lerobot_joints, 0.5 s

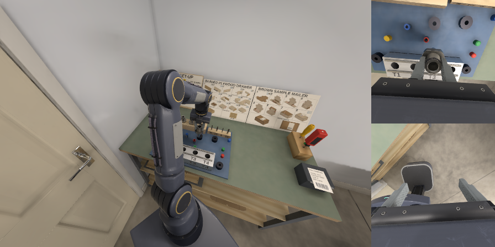R joints 9 4 14 94 -21 85 8, 391 -278 1197, 0 0 -100, 0 -100 0, 110. L joints 13 15 -17 99 -16 58 14, 393 430 1045, 0 0 -100, 57 -82 0, 32. Torso joints 581. Base. Head 54 45. Camera 21 66 1597, 42 57 -71, 80 -59 0
{"right_j1.pos": 8.5, "right_j2.pos": 3.7, "right_j3.pos": 13.9, "right_j4.pos": 93.8, "right_j5.pos": -20.9, "right_j6.pos": 85.1, "right_j7.pos": 7.6, "right_grip.pos": 100, "left_j1.pos": 12.9, "left_j2.pos": 14.7, "left_j3.pos": -16.7, "left_j4.pos": 98.7, "left_j5.pos": -15.8, "left_j6.pos": 58.1, "left_j7.pos": 13.6, "left_grip.pos": 29, "t1.pos": 581.0, "forward.pos": 0.0, "left.pos": 0.0, "turn_left.pos": 0.0, "pan.pos": 53.5, "tilt.pos": 44.9}

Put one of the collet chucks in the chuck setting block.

{"right_j1.pos": 8.5, "right_j2.pos": 3.8, "right_j3.pos": 13.8, "right_j4.pos": 93.7, "right_j5.pos": -20.9, "right_j6.pos": 85.0, "right_j7.pos": 7.6, "right_grip.pos": 100, "left_j1.pos": 8.6, "left_j2.pos": 3.6, "left_j3.pos": -16.4, "left_j4.pos": 118.9, "left_j5.pos": -22.2, "left_j6.pos": 51.1, "left_j7.pos": 23.2, "left_grip.pos": 0, "t1.pos": 581.1, "forward.pos": 0.0, "left.pos": 0.0, "turn_left.pos": 0.0, "pan.pos": 53.4, "tilt.pos": 44.9}
